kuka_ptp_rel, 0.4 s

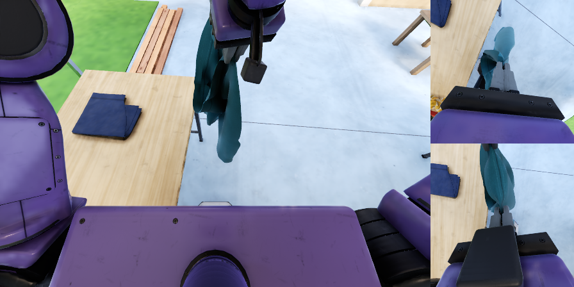R joints 145 32 79 112 -38 -94 94, 423 -34 516, 47 11 -87, 22 -97 0, 7. L joints 142 -9 43 47 13 -115 -93, 553 -4 532, 12 3 -99, 22 -98 0, 4. Torso joints 839. Base. Head 0 64. Camera 112 -1 733, 44 0 -90, 0 -100 0

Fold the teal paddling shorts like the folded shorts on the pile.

R: PTP_REL {A1 0.00, A2 -0.24, A3 -0.02, A4 -0.05, A5 -0.04, A6 0.13, A7 0.11}
R: GRIP(4.7)
L: GRIP(5.3)
SET_base({forward 0.0, left 0.0, turn_left -4.59})
